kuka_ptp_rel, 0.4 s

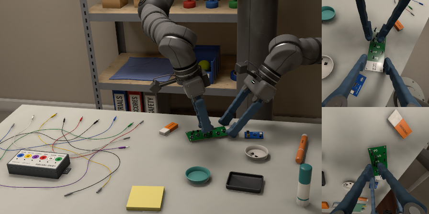R joints 59 13 -52 54 100 -113 -48, 633 -94 42, -11 23 -97, -90 -43 0, 13. L joints 34 14 -43 85 71 -79 -3, 590 -35 20, 27 -56 -78, -90 -43 0, 48. Camera 1670 95 644, -85 -26 -46, -25 97 -7

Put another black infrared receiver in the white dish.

R: PTP_REL {A1 -0.60, A2 -0.94, A3 0.03, A4 -2.19, A5 -1.38, A6 1.69, A7 -2.05}
L: GRIP(38.4)
